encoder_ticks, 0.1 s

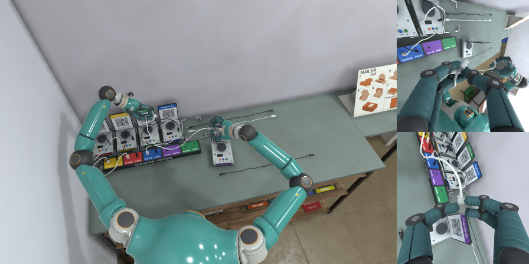R joints 93 62 -51 101 -90 50 -137, 596 -27 303, 44 70 -56, 77 2 64, 8, tips 0 -15 129, 12 10 130, -12 11 130. L joints 100 75 -50 68 -55 89 -54, 589 267 356, 18 -66 -73, 13 -72 68, 0, tips 0 5 143, 12 -11 147, -12 0 141. Torso joints 436. Base. Camera -227 -99 1388, 59 10 -80, 15 -99 -1
3110,2749,1472,3199,1028,2617,495,8,0,-15,129,12,10,130,-12,11,130,3185,2905,1478,2817,1423,3056,1431,0,0,5,143,12,-11,147,-12,0,141,436,0,0,2048

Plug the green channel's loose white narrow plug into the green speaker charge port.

3106,2750,1470,3208,1021,2614,503,0,0,-10,127,12,7,129,-12,7,128,3173,2900,1477,2830,1419,3038,1434,0,0,-20,126,12,16,133,-12,11,135,436,0,0,2048
